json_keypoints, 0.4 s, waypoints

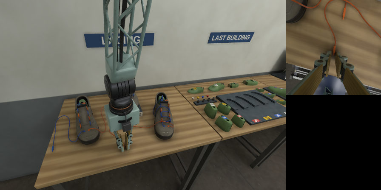R 689 136 26, 0 0 -100, 16 -99 0, 15. Camera 305 176 585, 79 -25 -56, -28 -96 3
{"arm": {"points": [689.1, 136.5, 146.2, 686.6, 153.0, 26.2, 692.0, 118.9, 26.3]}}

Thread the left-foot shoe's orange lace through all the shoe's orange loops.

{"arm": {"points": [722.6, 140.4, 157.8, 718.4, 167.6, 37.9, 726.6, 114.2, 37.7]}}
